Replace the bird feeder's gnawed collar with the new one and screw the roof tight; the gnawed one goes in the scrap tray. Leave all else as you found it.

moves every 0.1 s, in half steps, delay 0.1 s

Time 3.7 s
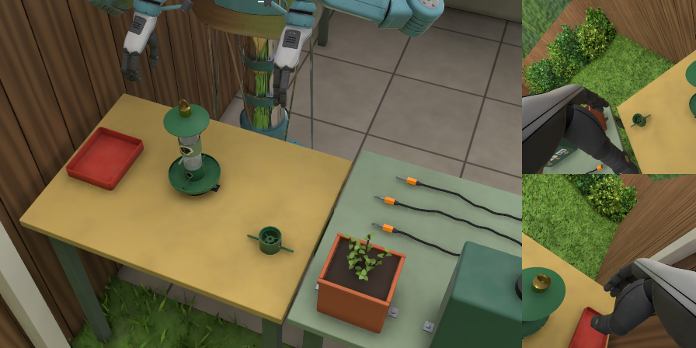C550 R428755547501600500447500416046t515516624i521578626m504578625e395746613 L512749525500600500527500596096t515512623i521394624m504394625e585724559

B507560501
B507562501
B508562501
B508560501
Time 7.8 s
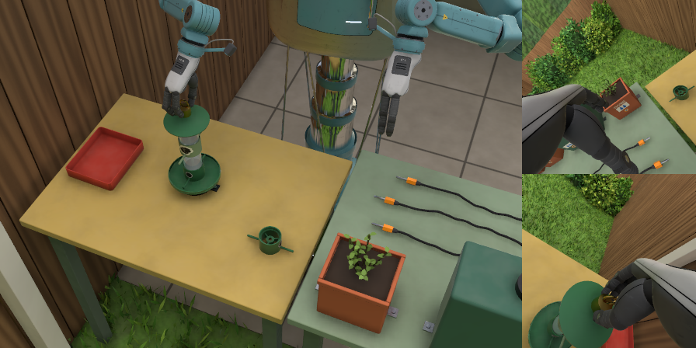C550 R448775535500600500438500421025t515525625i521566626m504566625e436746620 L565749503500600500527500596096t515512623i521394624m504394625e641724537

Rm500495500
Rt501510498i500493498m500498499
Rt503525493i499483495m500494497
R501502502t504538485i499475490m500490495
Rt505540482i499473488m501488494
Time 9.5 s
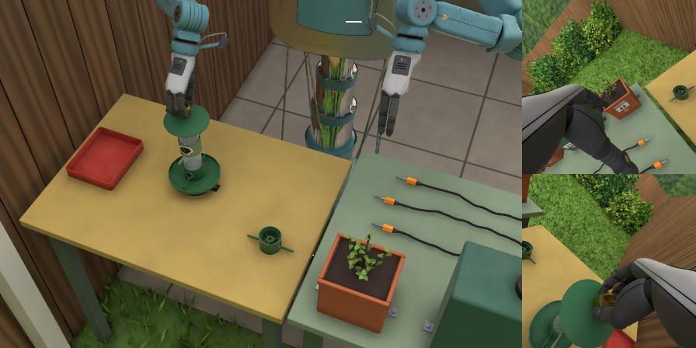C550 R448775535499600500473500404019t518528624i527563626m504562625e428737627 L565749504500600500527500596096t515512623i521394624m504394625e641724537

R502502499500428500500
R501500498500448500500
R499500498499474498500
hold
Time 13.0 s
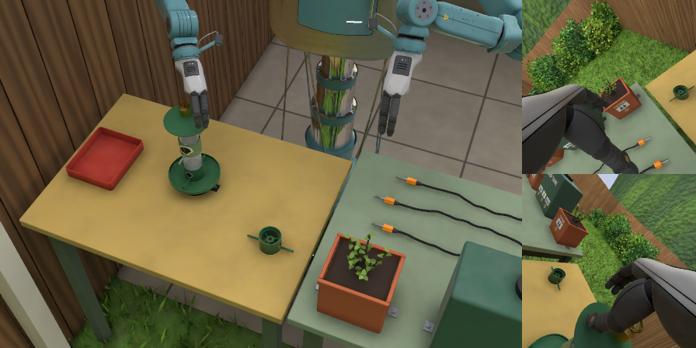C550 R455777534505597475516474405056t524513624i521584626m504584625e426734638 L566749504500600500527500596096t515512623i521394624m504394625e641724537

R409510493t491491500
R420510452t490496500
R456508425t494499500
R498508413t496503500
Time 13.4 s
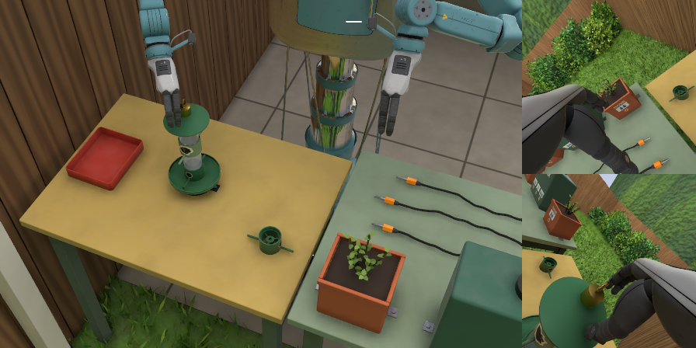C550 R440777527505597476517475405067t512502624i521584626m504584625e423729632 L565749504500600500527500596096t515512623i521394624m504394625e641724537

R541506424t500505500
R577504451t504506501
R591504491t508504501
R585504536t509501501
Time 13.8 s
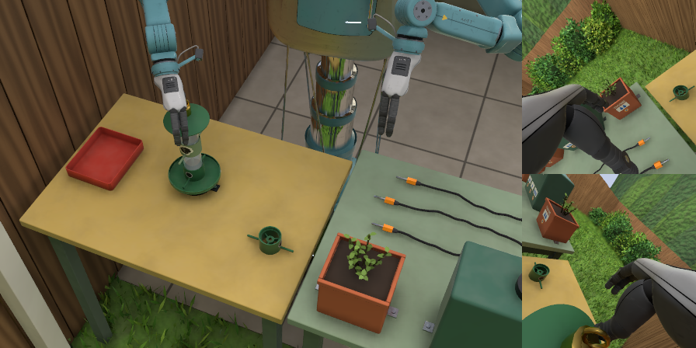C550 R452777516504597475517475405058t510511624i521584626m504584625e429739622 L565749503500600500527500596096t515512623i521394624m504394625e641724537

R553506570t508498501
R515508587
R471508581t503494500
R437510562t499492500
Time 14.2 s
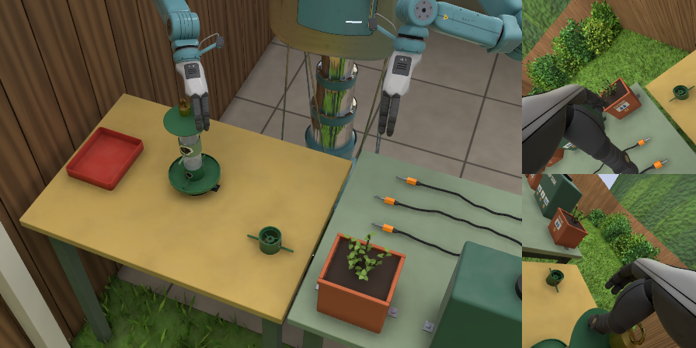C550 R457776532505597475517474405054t522515625i521584626m504584625e427735636 L565749504500600500527500596096t515512623i521394624m504394625e641724537

R415510522t495491500
R411510480t493493500
R432510443t493496500
R468508418t495500500
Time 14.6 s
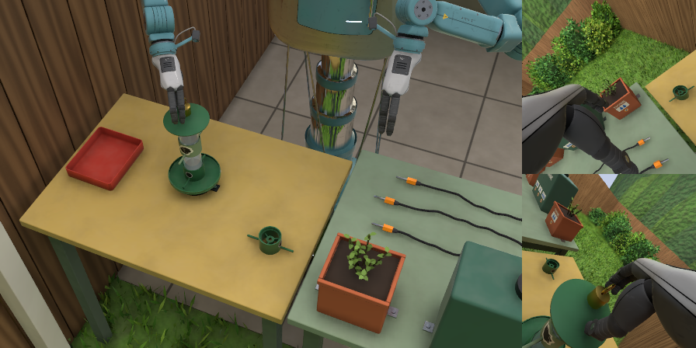C550 R441776530505597476517475405065t516504624i521584626m504584625e422726635 L565749504500600500527500596096t515512623i521394624m504394625e641724537

R515508415t497502500
R557506430t501504500
R583506464t505504501
R591504507t507502501
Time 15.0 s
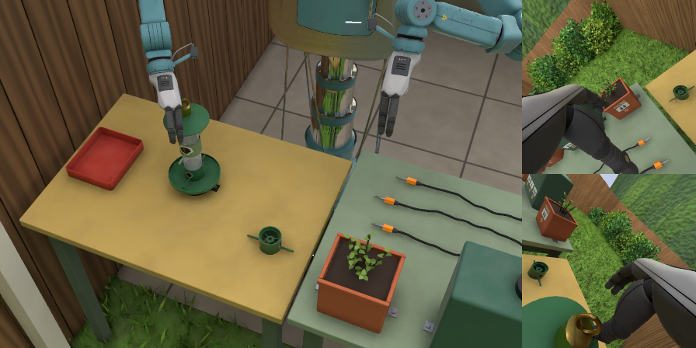C550 R449776516505597476517475405059t510510624i521584626m504584625e428737622 L565749503500600500527500596096t515512623i521394624m504394625e641724537

R574504549t507499501
R542506580t505498500
R500508585t504496500
R458508579t501494500
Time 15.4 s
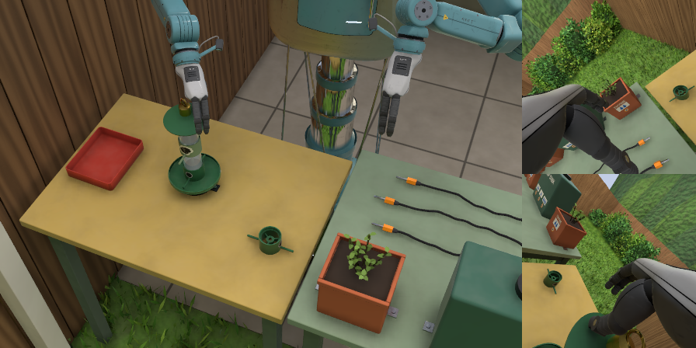C550 R458776529505597475517474405054t519515624i521584626m504584625e427736633 L565749504500600500527500596096t515512623i521394624m504394625e641724537

R428508548t498492500
R410510507t495492500
R417510465t494494500
R443508431t494497500
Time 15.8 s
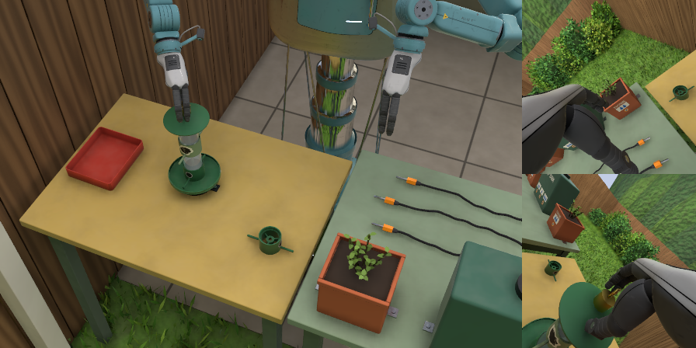C550 R443776533505597475517475405064t518505624i521584626m504584625e421724637 L565749504500600500527500596096t515512623i521394624m504394625e641724537

R486508415t495501500
R530508416t498504501
R566506441t502504501
R590504479t506504501
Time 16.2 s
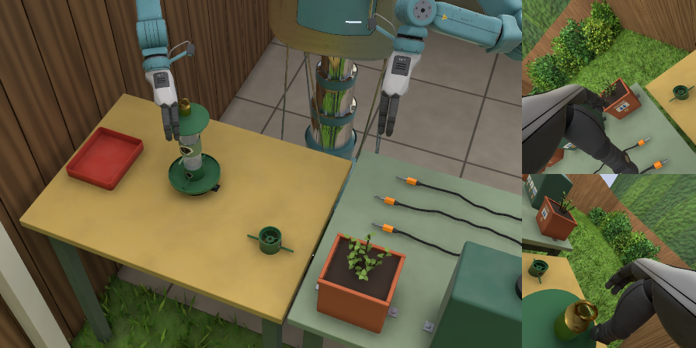C550 R446776517504597476517475405060t509509624i521584626m504584625e426734622 L565749503500600500527500596096t515512623i521394624m504394625e641724537

R586504523t507501501
R566506562t507498500
R528506582t505498500
R486508587t503495500
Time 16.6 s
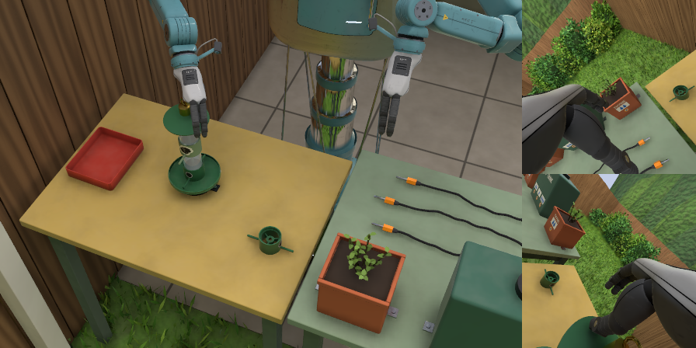C550 R459776526504597475517474405055t517514624i521584626m504584625e427736629 L565749503500600500527500596096t515512623i521394624m504394625e641724537

R454508571t500493500
R435508543t497492500
R443508518t495491500
R468508505t494492500
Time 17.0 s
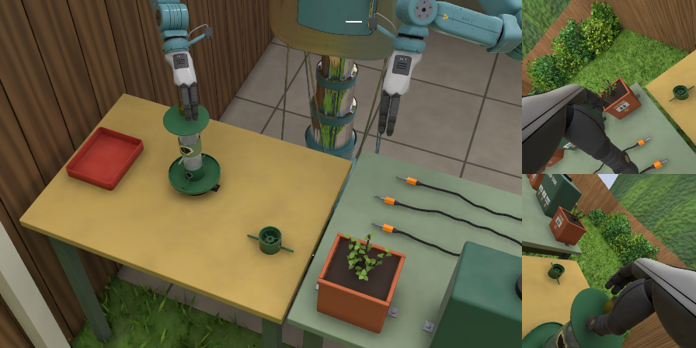C550 R449776536505597475516474405059t519510624i521584626m504584625e421724640 L565749504500600500527500596096t515512623i521394624m504394625e641724537

Rt494494500
R498506501t495496500
Rt496498500
hold
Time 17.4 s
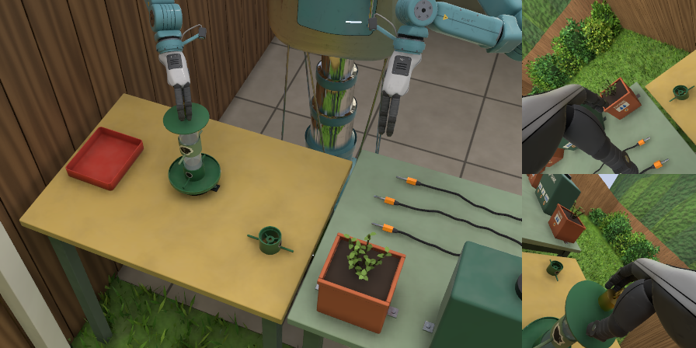C550 R448776536505597475517475405063t515506625i521584626m504584625e421723640 L565749504500600500527500596096t515512623i521394624m504394625e641724537

R499498498502500499500t499503500i500496500m500496500
R499494498507500502500t500504500i500495500m500495500
R498490494513500502500t501504500i500495500
R500490492520500505500t501504500i500495500m500495500
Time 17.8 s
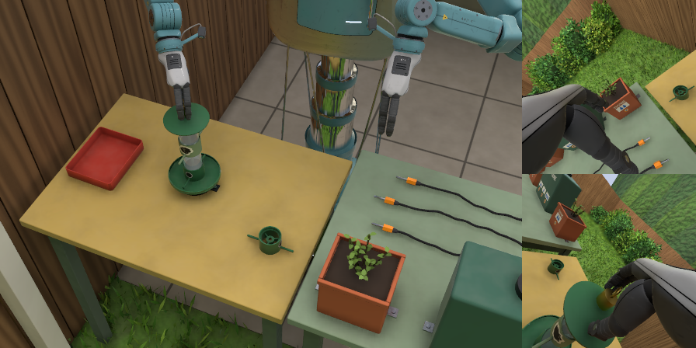C550 R448775536504598480517480403055t514509625i521580626m504580625e421723638 L565749504500600500527500596096t515512623i521394624m504394625e641724537

R502490491524500505500t501504500i500495500m500495500
R502494493524500504500t501504500i500495500m500495500
R502496493520500503500t500504500i500494500m500495500
R501500496513498502500t500505500i500494500m500495500
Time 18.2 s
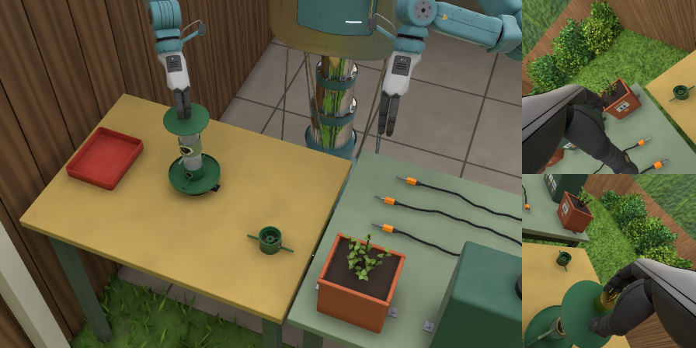C550 R448774535501600497517496402045t515513625i521573626m504574625e422726630 L565749503500600500527500596096t515512623i521394624m504394625e641724537

R501502496507500502500t500505500i500494500m500496500
R499502498t500505500i500494500m500495500
Rt500505500i500494500m500496500
Rt500505500i500494500m500496500
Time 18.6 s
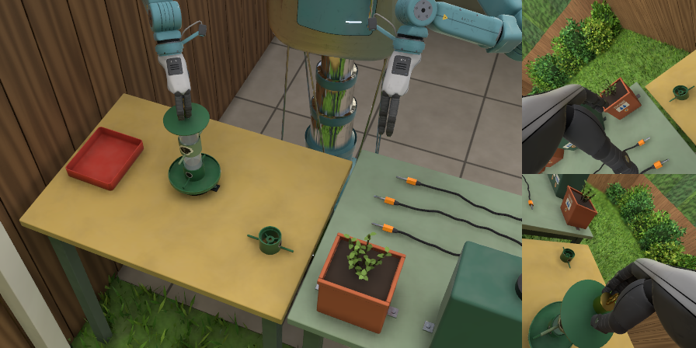C550 R448774535500600500517500401033t515519625i521567626m504568625e422727628 L565749503500600500527500596096t515512623i521394624m504394625e641724537

Rt500506500i500499500m500496500
Rt500506500m500496500
Rt500506500m500495500
Rt500501499m500495500
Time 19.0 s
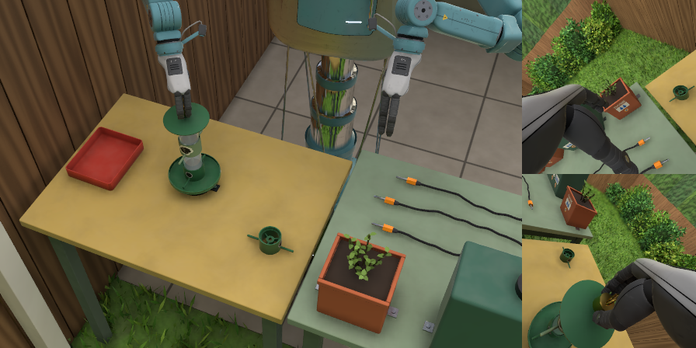C550 R448774535500600499517499401025t515525625i521567626m504563626e422727628 L565749503500600500527500596096t515512623i521394624m504394625e641724537

Rt500508498i500492498m500498499
Rt501516495i499487496m500496497
R501500502500494500500t502520495i499486496m500495497
R501498502500482500500
R500498500500472500500i500486496
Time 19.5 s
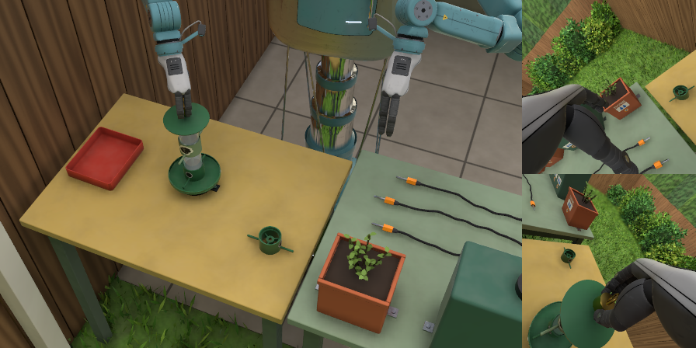C550 R448774535500600499520500402023t515526624i521565626m504563625e422727628 L565749503500600500527500596096t515512623i521394624m504394625e641724537

R498498501500468500500t502519495i500485495m501494498
R498496501500468500500
R500496500500468500500t502520494i499485495
R500496500500474500500t502521494
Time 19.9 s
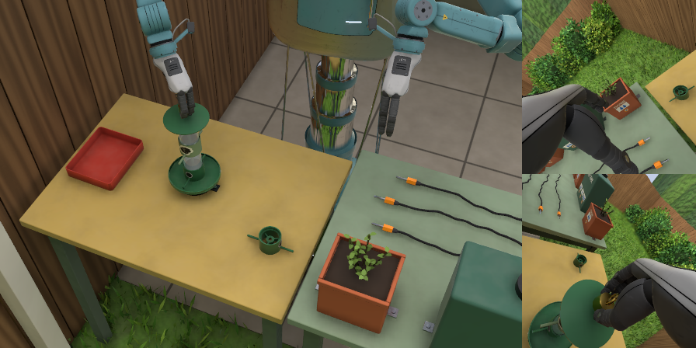C550 R448774535500600499542499409022t515526624i522565626m504563625e421725627 L565749503500600500527500596096t515512623i521394624m504394625e641724537

R500498500500486500500i498485495
R500498500t503522493
Ri499484494m500493497
Rt503523493
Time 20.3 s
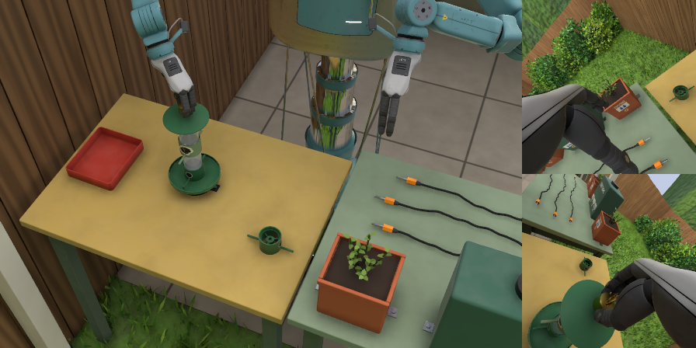C550 R448773535500600499550499414022t515527624i521565626m504563625e421725625 L565749503500600500527500596096t515512623i521394624m504394625e641724537

R500498500i499483494
R500482500t503524492
R500462500i498483494
R504454499t503525492
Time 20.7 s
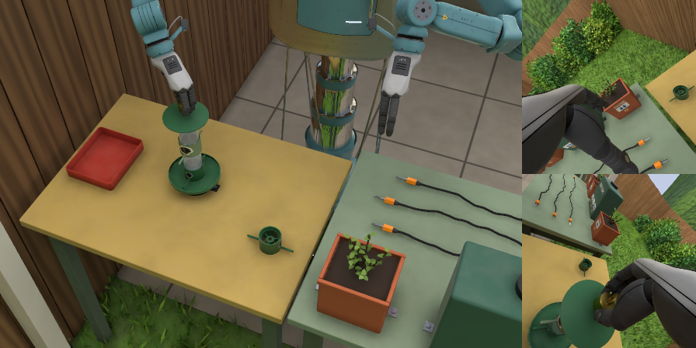C550 R448770535500600499550499414022t515527624i521564625m504563625e421724625 L565749503500600500527500596096t515512623i521394624m504394625e641724537

R509460495i499482494m501493497
R532472487
R559484479
R578508474
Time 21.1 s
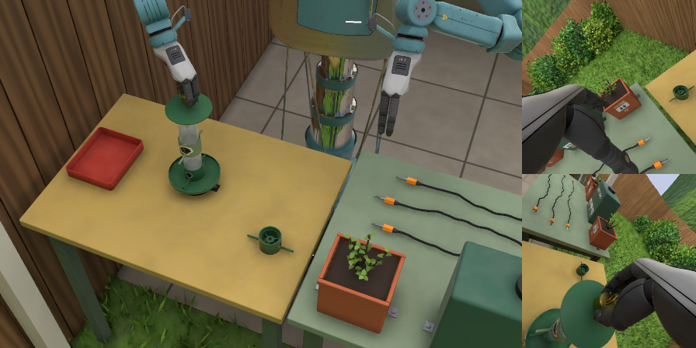C550 R454764532500600500550500414022t515526624i521564626m504563625e422725621 L565749504500600500527500596096t515512623i521394624m504394625e641724537

R585532469500502500500
R582556472
R573572477500502500500
R562584484500504500500
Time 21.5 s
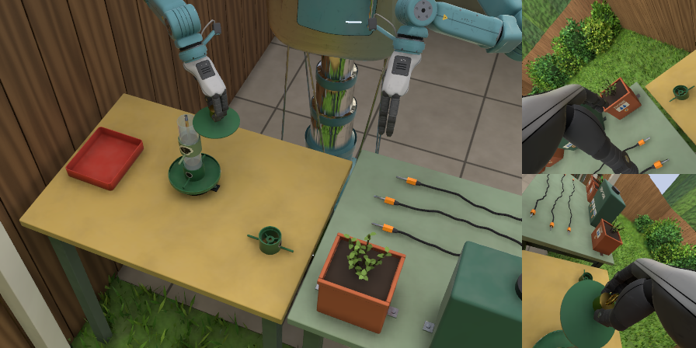C550 R471774527500600500549500413022t515526624i521564626m504563625e429735612 L565749503500600500527500596096t515512623i521394624m504394625e641724537

R556590486500504500500
R551592488
R549594488500504500500
R547592491
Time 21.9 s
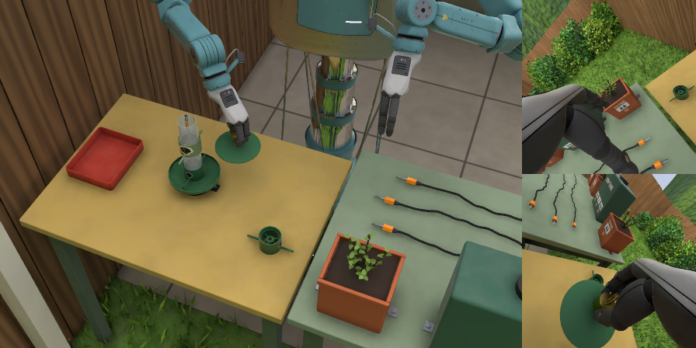C550 R482794524500600501547501412022t515526624i521564626m504563625e438746609 L565749503500600500527500596096t515512623i521394624m504394625e641724537

R545588491498504501500
R538570493t504526491
R530550496
R515526496
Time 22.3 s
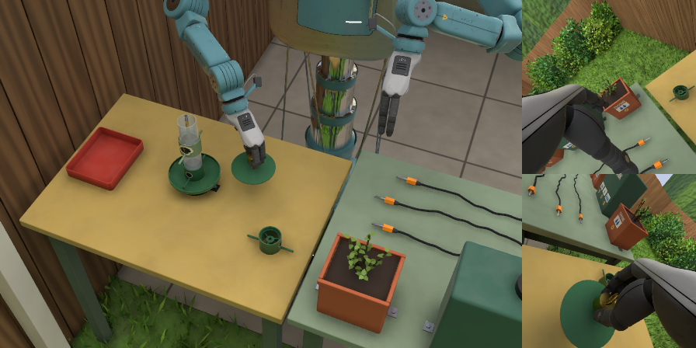C550 R491809522500600500545500411022t515527624i521565626m504563625e447753607 L565749503500600500527500596096t515512623i521394624m504394625e641724537

R506510498
R500500500
hold
hold
R500502500 L500502500
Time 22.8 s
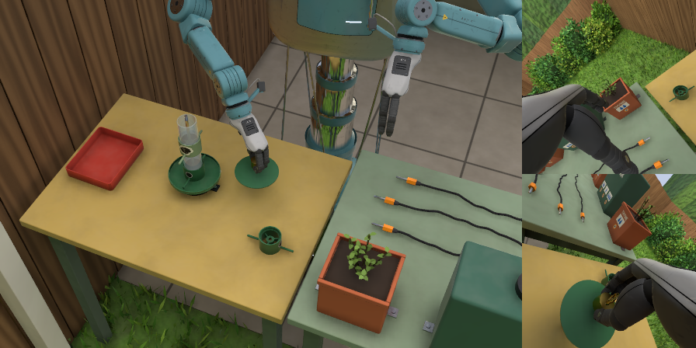C550 R491811522500600500545500411022t515527624i521565626m504563625e448753607 L565749503500600500527500596096t515512623i521394624m504394625e641724537

R500512500e500514500 L500514500e492530502
R500530500e502536501 L500532500e487560504
R500546500e502550501 L500548500e487576506
R500554500e504552501 L499554498e488578508
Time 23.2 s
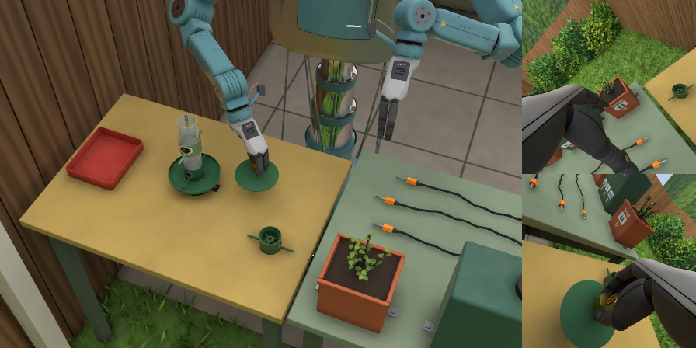C550 R491817522500600500545500411022t515527624i521565626m504563625e448760607 L565755503500600500527500596096t515512623i521394624m504394625e639734538

R500550500e504550501 L500550500e489570505
R500546500e502548501 L500546500e490564503
R500538500e500546500 L500542500e490560501
R500538500e500546500 L500540500e488562501
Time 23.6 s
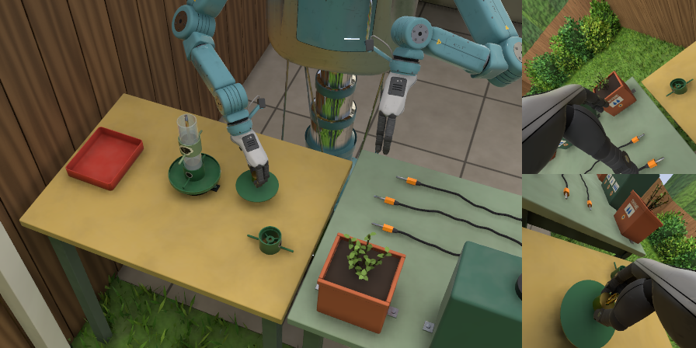C550 R491827522500600500545500411022t515527624i521565626m504563625e449770608 L565766503500600500527500596096t515512623i521394624m504394625e637748538

R500532500e498544501 L501532502e485562498
R500518500e498534499 L501518502e482550497
Le487526498
hold
